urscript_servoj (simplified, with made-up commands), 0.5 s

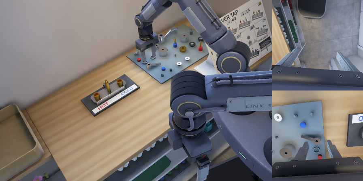R joints 44 29 -27 90 7 46 5, 256 -620 100, 0 0 -100, 97 25 0, 52. L joints -27 17 -3 85 -17 87 27, 427 127 382, 0 0 -100, 0 100 0, 110. Torso joints 570. Base. Camera 591 428 974, -15 -69 -71, -93 35 -14
right: servoj([0.7632, 0.5024, -0.4799, 1.5665, 0.1227, 0.7988, 0.0945])
right: rq_move(135)
left: servoj([-0.4769, 0.2967, -0.0444, 1.4765, -0.3034, 1.5234, 0.4719])
left: rq_move(0)
set_torso([0.570])
set_base([0.000, 0.000, 0.0000])

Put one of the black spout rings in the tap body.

right: servoj([1.0539, 0.4545, -0.4526, 1.5963, 0.2106, 0.7898, -0.2206])
set_base([0.000, 0.000, 0.0005])
